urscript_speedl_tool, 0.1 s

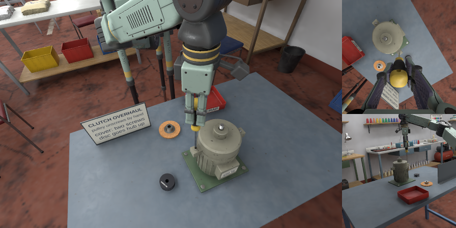R 40 302 277, 0 100 0, -29 0 -96, 31. Base. Camera 628, -6 74 67, 100 8 0

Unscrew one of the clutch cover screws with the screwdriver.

speedl(in_tool([0.000, 0.000, 0.000, -0.02, -0.01, -2.10]), a=5)
rq_move(209)
set_base([0.000, 0.000, 0.00])
